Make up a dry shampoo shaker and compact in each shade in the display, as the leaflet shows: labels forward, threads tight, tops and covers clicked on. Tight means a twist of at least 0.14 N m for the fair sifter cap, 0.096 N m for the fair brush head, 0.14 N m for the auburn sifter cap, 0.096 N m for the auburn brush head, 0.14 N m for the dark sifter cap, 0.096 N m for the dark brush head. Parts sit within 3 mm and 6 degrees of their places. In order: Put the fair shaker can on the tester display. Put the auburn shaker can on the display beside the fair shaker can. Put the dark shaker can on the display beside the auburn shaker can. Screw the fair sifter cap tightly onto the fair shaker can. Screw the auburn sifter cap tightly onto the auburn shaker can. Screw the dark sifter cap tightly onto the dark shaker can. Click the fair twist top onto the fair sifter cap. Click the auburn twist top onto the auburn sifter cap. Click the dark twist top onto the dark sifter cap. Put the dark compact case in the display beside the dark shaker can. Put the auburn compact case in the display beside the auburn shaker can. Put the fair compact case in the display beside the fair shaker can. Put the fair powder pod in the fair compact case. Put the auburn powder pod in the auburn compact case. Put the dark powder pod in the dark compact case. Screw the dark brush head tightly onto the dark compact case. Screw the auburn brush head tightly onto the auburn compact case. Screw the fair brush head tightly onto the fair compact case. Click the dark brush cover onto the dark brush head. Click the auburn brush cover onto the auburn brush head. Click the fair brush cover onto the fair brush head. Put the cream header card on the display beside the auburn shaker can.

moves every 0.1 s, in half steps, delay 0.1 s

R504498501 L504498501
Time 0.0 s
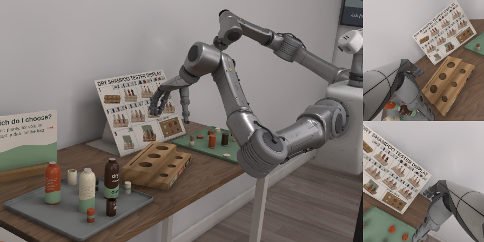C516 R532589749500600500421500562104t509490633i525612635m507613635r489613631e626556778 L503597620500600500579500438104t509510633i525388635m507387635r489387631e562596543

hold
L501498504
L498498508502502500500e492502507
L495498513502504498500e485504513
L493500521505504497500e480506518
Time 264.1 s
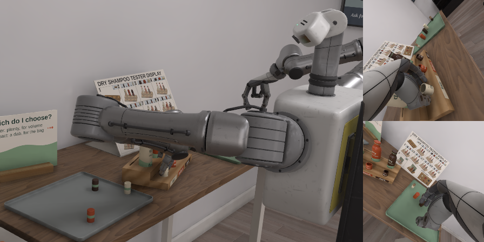C516 R581604692500600500417500556037t514524634i526577636m507578636r489544571e681530643 L499644622475596513480508402036t514475634i525423635m507422635r489457571e457574520

Lm500502500
Lt501496500i500504500m500505500
Lt501493500i500508500m500508500
Lt502490500i500510500m500510500
Lt501492501i500504500m500505500
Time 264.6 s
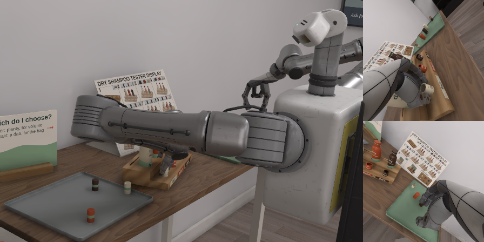C516 R581604692500600500417500556037t514524634i526577636m507578636r489544571e681530643 L499644622475596513480508402026t515470634i525428635m507429635r489456571e457574520

Lt500502500i500499500m500501500
Lt500496498i500502499m500502498r500500499
Lt501489496i499506498m499506497r500500497
Lt501486496i499507498
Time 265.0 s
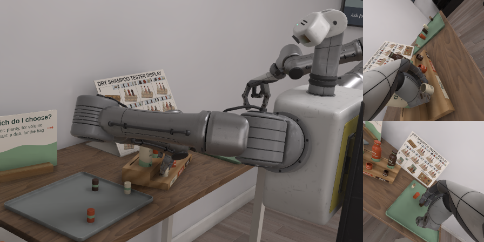C516 R581604692500600500417500556037t514524634i526577636m507578636r489544571e681530643 L499644622475596513480508402022t515469634i526430635m507431635r489456571e457574520

L500498498500504500500t501488496m500506498r500500497
L501498496500526500500t501487496i499507498r500500497
L499498494500550500500t500488497m500506498r500500497e493454484
L497498493500562500500t500487497i499508498r500500497
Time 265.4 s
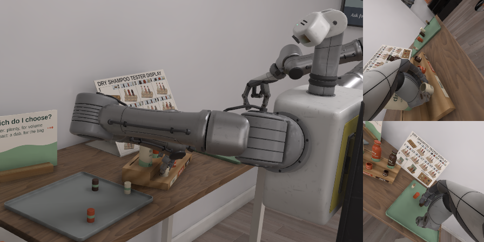C516 R581604692500600500417500556037t514524634i526577636m507578636r489544571e681530643 L499644622476596516468508405020t516467633i526431635m507432635r489456567e457573520

L497498495500562500500t501486496m500507498r500499497
L497498497500540498500t501486496r500499497
L498498498500516498500t500486496r500499497
Lt500486496
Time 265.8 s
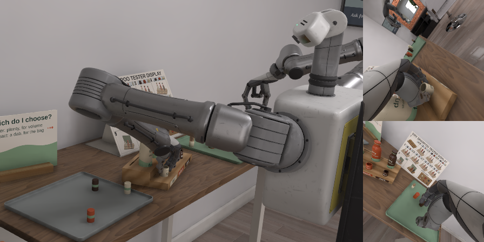C516 R581604692500600500417500556037t514524634i526577636m507578636r489544571e681530643 L499644623483596524438508422020t516467633i526431635m507432635r489455563e458560520

Lt500486496r500499498
Lt500489497i499506498m500505498
Lt500496499i500502499m500502499r500500501
Lt500501500i500499500m500499500
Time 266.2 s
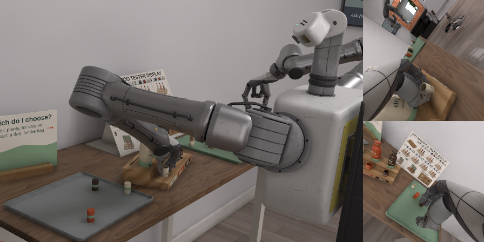C516 R581604692500600500417500556037t514524634i526577636m507578636r489544571e681530643 L499644622483596524438508422020t516468633i526431635m507432635r489454561e458559520

hold
Lt500501500i500499500m500499500
Li500499500m500499500
Lt500503500i500497500m500497500
Lt499506500i500494500m500492500r500501502
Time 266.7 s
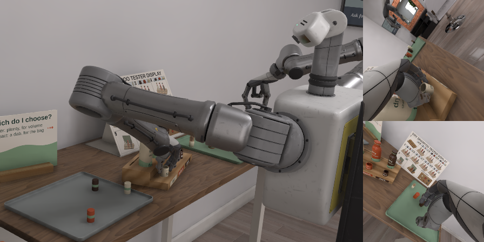C516 R581604692500600500417500556037t514524634i526577636m507578636r489544571e681530643 L499644622483596523438508422024t515470634i526429635m507430635r489455562e458559520

L500494498r500501505
L501474496r500501506
L502456492496496501500i499499500r500501506
L504458474479484510500
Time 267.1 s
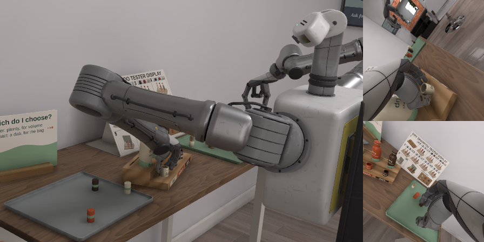C516 R581604692500600500417500556037t514524634i526577636m507578636r489544571e681530643 L499642622483596523438508422036t514475634i526423635m507423635r489456567e458557520

L498472452462472516500r500500503e549376546
L478478434455468517500e561362540
L451478424459470511500e563370522
L427478422472482498500
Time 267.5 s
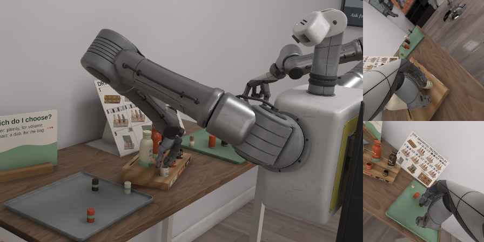C516 R581604692500600500417500556037t514524634i526577636m507578636r489544571e681530643 L497635613474596500451486414037t514476634i525423635m507422635r489457571e466535525

L416480428487498485500e517436459
L414492444501512476500e466512423
L421508460513520470500e424596397
L433520469515522470500e422632399
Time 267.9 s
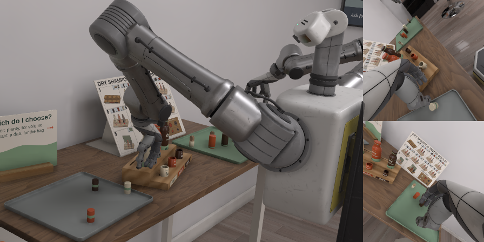C516 R581604691500600500417500556037t514524634i526577636m507578636r489544571e681530643 L482632599482598488453481414037t514476634i525423635m507422635r489456571e467523516

L452524477513518476500e450612431
L474520488507512485500e473578465
L489512495504506493500e487546487
L495506497503504497500e493528494
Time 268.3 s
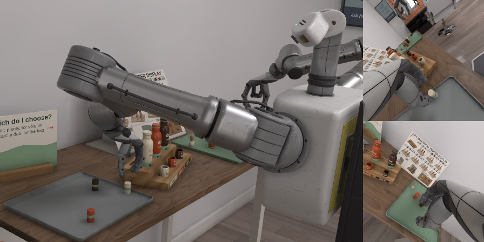C516 R580604691500600500417500556037t514524634i526577636m507578636r489544571e681530643 L472637595498600499440498420037t514476634i525423635m507422635r489456571e456545500

hold
L497502495
L499500496500500498500
hold
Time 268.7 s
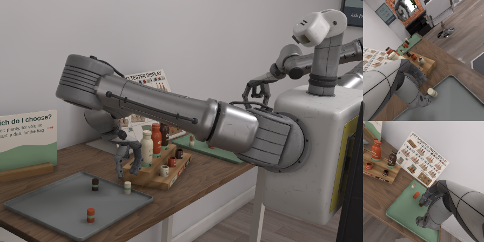C516 R581604692500600500417500556037t514524634i526577636m507578636r489544571e681530643 L471638595499600500438500421037t514476634i525423635m507422635r489456571e455548499

hold
L500498498
hold
hold
L500498498
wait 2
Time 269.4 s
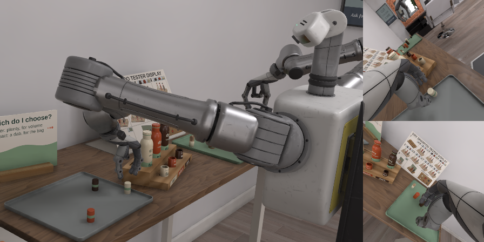C516 R581604692500600500417500556037t514524634i526577636m507578636r489544571e681530643 L471638595500600500438500421037t514476634i525423635m507422635r489456571e455549498

L502514500m500501500
L504530501t500497500i500503500m500504500
L504538501t500491499m500504499r500500499
L502534498t500500501i500499500m500501500r500501500
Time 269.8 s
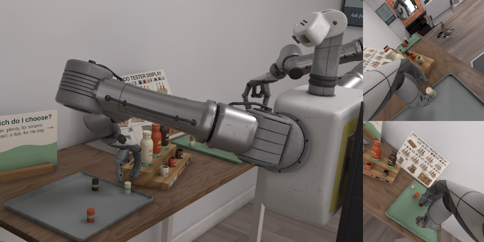C516 R581604692500600500417500556037t514524634i526577636m507578636r489544571e681530643 L471641595500600500438500421035t514475634i525424635m507424635r489456571e455551500

L500520498t500500501i500501500m500501500r500501500
L501506496t500491498i500505499m499506499r500500499
Lt500499500i500500501m500501500r500499500
Lt500499499i500499500
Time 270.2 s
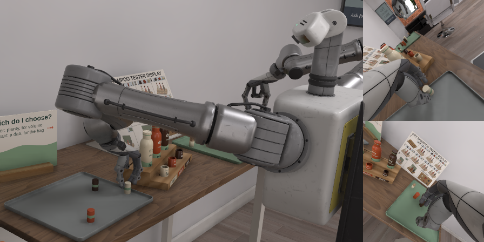C516 R581604692500600500417500556037t514524634i526577636m507578636r489544571e681530643 L471646596500600500438500421023t516468633i525428635m507429634r489457571e454554501

Lt499505501i500499501r500500501
L500500498500500502500t500501501i500502500m500501501
Lt501496500i500505500m500505500
L503502497502498502500t501492500i500508500m500509500
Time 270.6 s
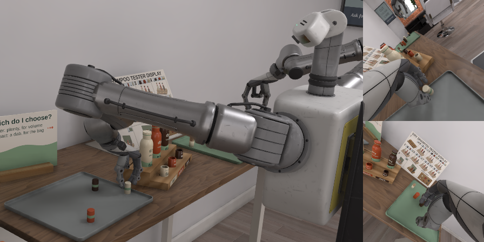C516 R581604692500600500417500556037t514524634i526577636m507578636r489544571e681530643 L471646596500600500438499421027t515471634i525427635m507428635r489457572e454554501

Lt501495500i500510500m500505500e501496504
L501500496500500500500t500497500i500505500m500505500
Lt500501500i500501500m500501500
Lt501494498i500502499m500503499r500500499
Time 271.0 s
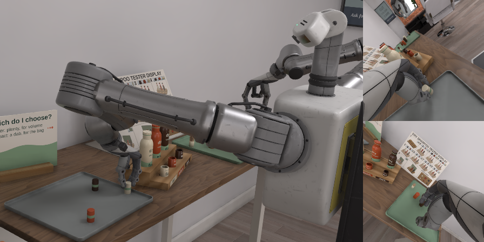C516 R581604692500600500417500556037t514524634i526577636m507578636r489544571e681530643 L472646596499600500439499421015t516466634i526435636m507435635r489457572e455553501

Lt501488496i499505498m499504498r500500497
Lt501487496m499505498
Lt501488497i499506498m500505498r500500497
L501494496t501489497i499507498r500500497
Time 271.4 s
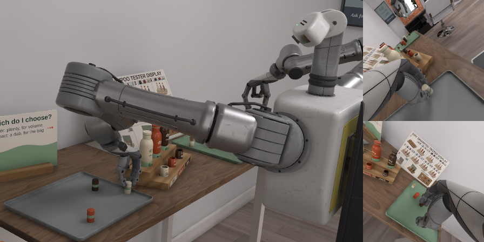C516 R581604692500600500417500556037t514524634i526577636m507578636r489544571e681530643 L472646596499600500439499421012t516463633i526434635m506436635r489457569e455553501

L503478497t500490497r500500497
L510462500t500490497r500500497
L540456505t500490497r500499497e510460512
L571458512t500490497r500499497e516446528
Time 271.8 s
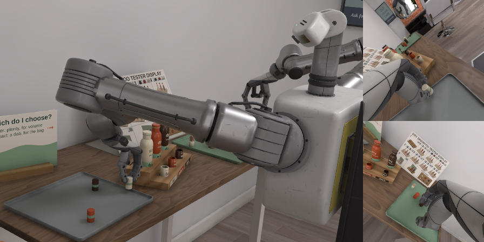C516 R581604692500600500417500556037t514524634i526577636m507578636r489544571e681530643 L473641596499600500439499421012t516463633i526434636m507436635r489456565e455550500

L590466520t500489497i498508498r500499497e523442546
L592474527t501487496i498509497m499506498e528446559
L580476544t501485495m499506497r500499498e530456570
L564476563t501487496m500505498e530474576
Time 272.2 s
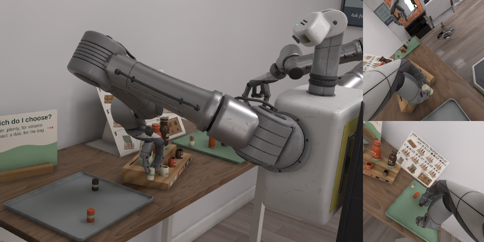C516 R581604692500600500417500556037t514524634i526577636m507578636r489544571e681530643 L491635601499600500439499421011t516463634i526435636m506437635r489455562e460538509

L542476579t500490497i499507498m500503499r500499499e524500575
L525478583t500490497r500499499e516520565
L512482564t500490497e510522547
L506488538t500488496i498508497m500504498e506516528
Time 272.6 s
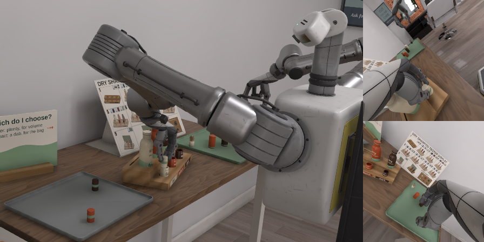C516 R581604692500600500417500556037t514524634i526577636m507578636r489544571e681530643 L499631618499600499439499421011t516463634i526434636m506437635r489454560e465536524

L500494516t500486496i498509497m500505498e503512515
L500494508t500490497i498507497m500504498e502508509
L501496504t500490497
L502498502t500490497m500503499
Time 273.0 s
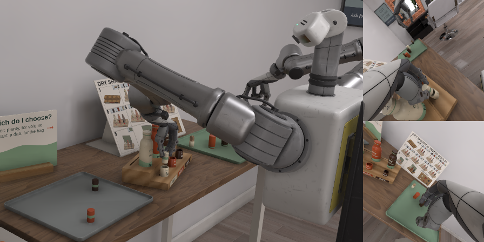C516 R581604691500600500417500556037t514524634i526577636m507578636r489544571e681530643 L499629622499600500439499421011t516463634i526434635m506437635r489454560e466538528

L500498500t500490497
L500498498t500490497
Lt500490497
Lt500490497
Lt500490497
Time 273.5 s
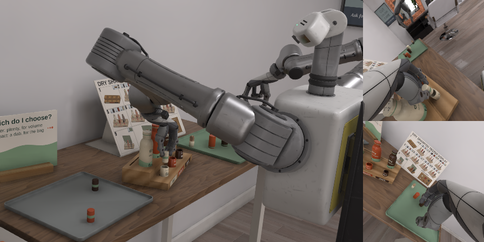C516 R581604692500600500417500556037t514524634i526577636m507578636r489544571e681530643 L499629623499600500439499421011t516463634i526434635m506437635r489454560e466538528

Lt500490497
L500500498t499490497
L499508496502500498500t499490497
L499518494505500497500t499490497
L499522494504500499500t499490497
L499520496t499490497
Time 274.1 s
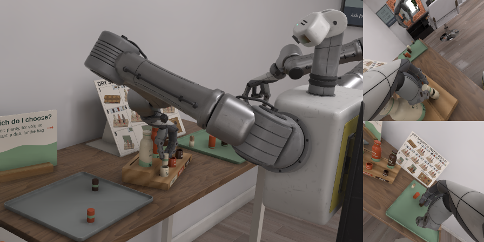C516 R581604692500600500417500556037t514524634i526577636m507578636r489544571e681530643 L499632623500600502439502421011t516463634i526434635m506437635r489454560e465539528

L500518498t499490497
L502520498t499490497
L503522497t499490497
L501518496t499490497
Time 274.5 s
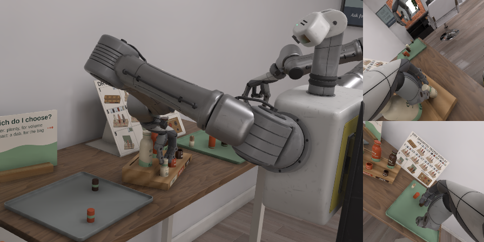C516 R581604692500600500417500556037t514524634i526577636m507578636r489544571e681530643 L499637623500600502439502421011t516463634i526434635m506437635r489454560e465542529

L500510498t499490497
L500502498t499490497e501502504
Lt499490497e501500504
Lt499490497
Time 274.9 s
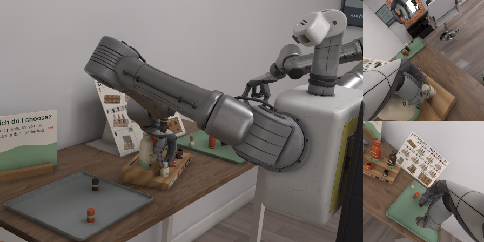C516 R581604692500600500417500556037t514524634i526577636m507578636r489544571e681530643 L499639623500600502439502421011t516463634i526434635m506437635r489454560e465543530

Lt499492498i499506499m500502499
Lt500497499i500502499m500501499
Lt500501500i500499500m500499500
L501498496
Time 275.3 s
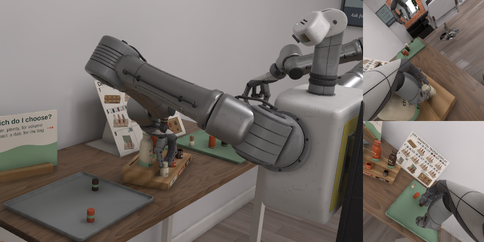C516 R581604692500600500417500556037t514524634i526577636m507578636r489544571e681530643 L499639623500600502439502421012t516464634i526434635m506436635r489454560e465542530

Lt500501500i500499500m500499500
Li500499500m500499500
Lt500503500i500497500m500496500
Lt499507500i499493500m500491500r500501503
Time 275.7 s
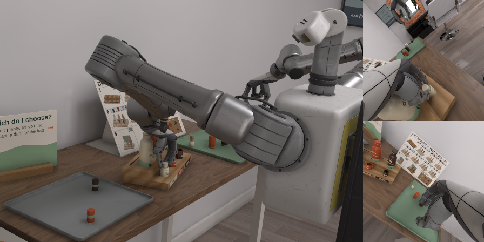C516 R581604692500600500417500556037t514524634i526577636m507578636r489544571e681530643 L499639623500600502439502421016t516465634i526432635m506435635r489454560e465542530

L501494496t499506500i500494500r500501506
L498478489i500497500r500501507
L495460474r500501506
L487464440500498500500t500501500r500501505e489466446
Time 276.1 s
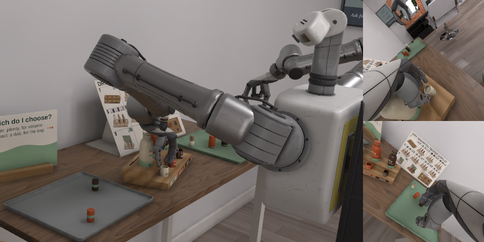C516 R581604692500600500417500556037t514524634i526577636m507578636r489544571e681530643 L498636621500600502439502421029t515471634i526426635m506427635r489455566e465541529

L478478405r500501504e484466425
L474494388500498500500e481472410
L473504383498496500500e482482408
L470508385e484490406
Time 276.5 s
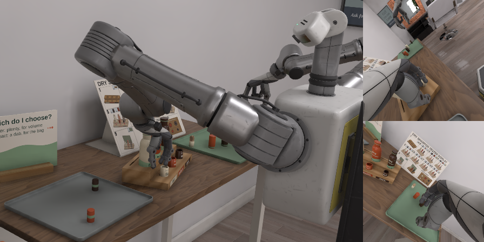C516 R581603691500600500417500556037t514524634i526577636m507578636r489544571e681530643 L494632603500600503440502420030t515472634i526426635m506426635r489456571e463533514

L468510386498496500500e485502400
L459510390e483518390
L448510394498498500500e485532382
L434508401496498499500e491540385
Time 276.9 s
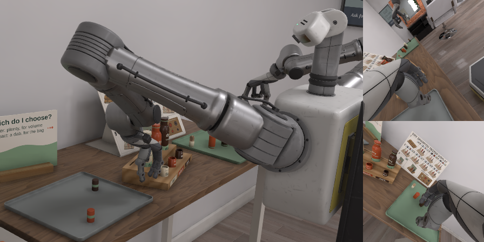C516 R581604692500600500417500556037t514524634i526577636m507578636r489544571e681530643 L486634580500600502442502419030t515472634i526426635m506426635r489456571e460532493

L424510409496496499500e497544395
L416510418e502542406
L413508421498498500500e506538419
L410508425498498500500e508532434
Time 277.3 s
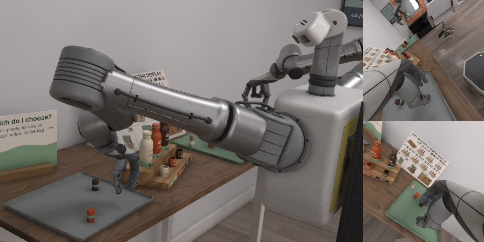C516 R581604691500600500417500556037t514524634i526577636m507578636r489544571e681530643 L470636562500600501444501417030t515472634i526426635m506426635r489456571e459540470

L412508427498496500500e510524447
L433506444
L457502464
L476502478
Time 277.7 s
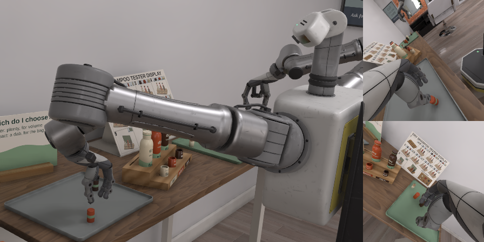C516 R580603691500600500417500556037t514524634i526577636m507578636r489544571e681530643 L454637549500600501445501416030t515472634i526426635m506426635r489456571e462545457

L486500489
L493500492
L497500495
hold
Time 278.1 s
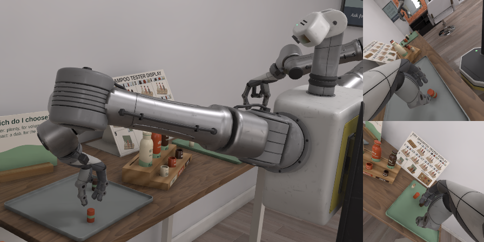C516 R581604692500600500417500556037t514524634i526577636m507578636r489544571e681530643 L452638547500600501445501416030t515472634i526426635m506426635r489456571e462546455

hold
L500514500498498502500
L500530500
L500538498
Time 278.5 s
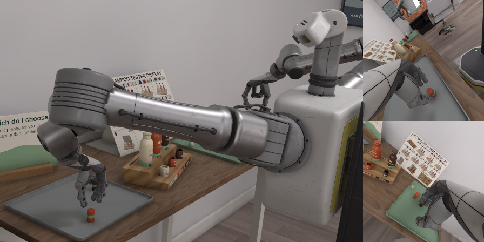C516 R581603691500600500417500556037t514524634i526577636m507578636r489544571e681530643 L451640547500600500446499416030t515472634i526426635m506426635r489456571e462547456

L498534498
L500520498
hold
hold
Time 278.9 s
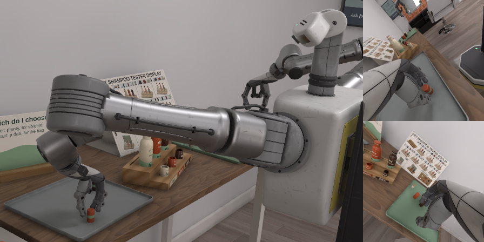C516 R580604691500600500417500556037t514524634i526577636m507578636r489544571e681530643 L451646547500600499446499416030t515472634i526426635m506426635r489456571e460550458

hold
L502500498t500499500i500501500m501501500
L502502498t501496500i500505500m501504500
L502502498502502498500t501493500i500508500m500508500
Lt502490500i500510500m500510500
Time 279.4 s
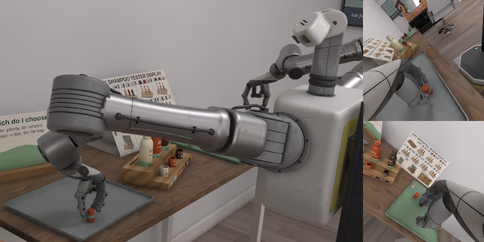C516 R581604691500600500417500556037t514524634i526577636m507578636r489544571e681530643 L451646547500600499446499416027t515471634i526428635m507428635r489456571e460550458

Lt500498500i500501500m500501500
Lt500493498i499504499m500503499r500500498
Lt501486495i498506497m499505497r500500497
Lt501484495i498509497m499508497r500500497
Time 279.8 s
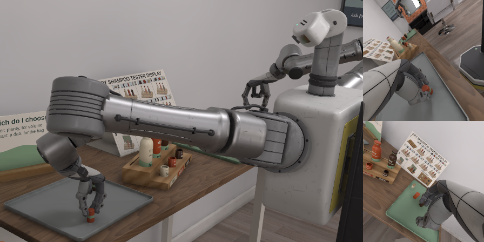C516 R581604691500600500417500556037t514524634i526577636m507578636r489544571e681530643 L451646547500600500445501416015t516465634i526434635m507433635r489456571e460551457

Lt501485495i499509497r500500497
L500496498t501485495r500500497
L504478501t501485495r500500497e501486506
L512460509t500485495r500500497
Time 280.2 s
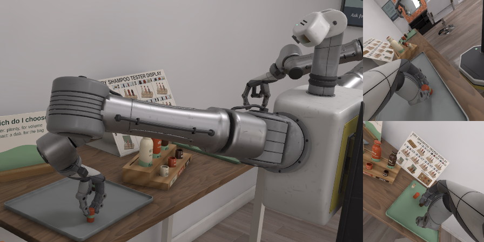C516 R581604691500600500417500556037t514524634i526577636m507578636r489544571e681530643 L451646547500600500445501416011t516463633i526435635m506435634r489456567e460551457

L535454534t500486495r500499497
L559460556t500486495r500499497
L572470571t500486495r500499497e491468557
L576478574t500486495r500499498
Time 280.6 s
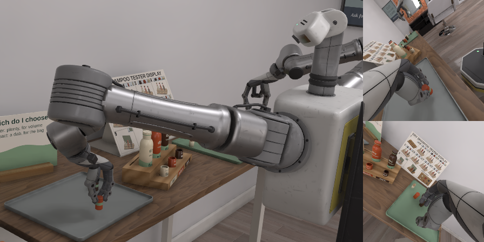C516 R581603691500600500417500556037t514524634i526577636m507578636r489544571e681530643 L458638553500600500445500416011t517462633i526435635m506436634r489455563e460545460

L578482575500500500500t500486495i498509497
L578482575t500486495r500499499
L578482575t500486495e500460592
L575484576t500486495e507454600
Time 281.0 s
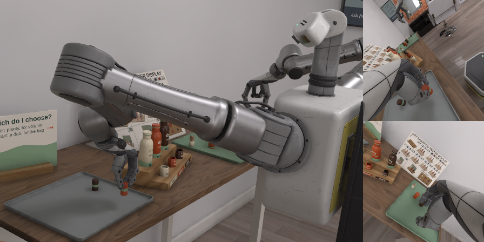C516 R581604692500600500417500556037t514524634i526577636m507578636r489544571e681530643 L473634570500600499445499416011t517462633i526435635m506435634r489454561e459538475

L570484581t499486495e513456605
L563484584t499486496e521460609
L554482590t499486496e524472606
L547482594t499486495
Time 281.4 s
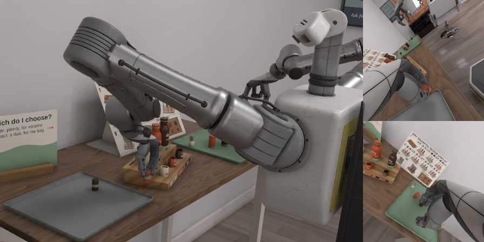C516 R581604692500600500417500556037t514524634i526577636m507578636r489544571e681530643 L488631587500600499445499416011t517462633i526435635m506436634r489454560e462529498

L540484597t499486495
L531484599t499486495
L529484601t499486495e518520584
L526484602t499486495e523520583
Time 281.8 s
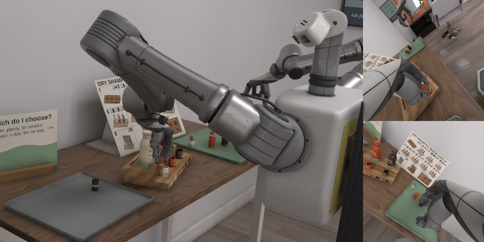C516 R581604692500600500417500556037t514524634i526577636m507578636r489544571e681530643 L496628608500600499445499416011t517462633i526435635m506435634r489454560e466528517

L526482602t499486495
L526484602t499486495
L527490600t498486495
L524498593t498486495e532542577
